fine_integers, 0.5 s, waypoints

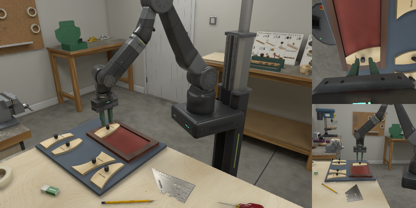R 548 -25 85, 0 0 -100, 93 37 0, 27. Camera 721 930 594, -37 -84 -41, -91 41 -2
54807,-2480,8493,17590,25965,-3,2730

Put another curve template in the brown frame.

59431,15606,9558,16907,26416,-69,3130
